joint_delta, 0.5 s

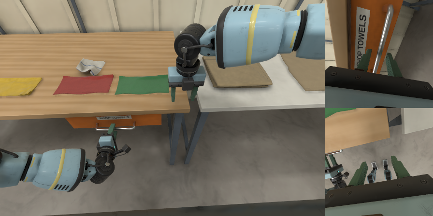R joints 130 19 -116 84 -73 72 59, 553 -97 932, 1 -1 -100, 0 -100 1, 60. L joints 83 34 -120 93 -32 -74 39, 558 207 721, 97 1 -25, -25 1 -97, 37. Torso joints 422. Base. Head -3 50. Camera 182 -4 1325, 64 -3 -77, -5 -100 0

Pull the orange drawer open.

L501495505484503514502500
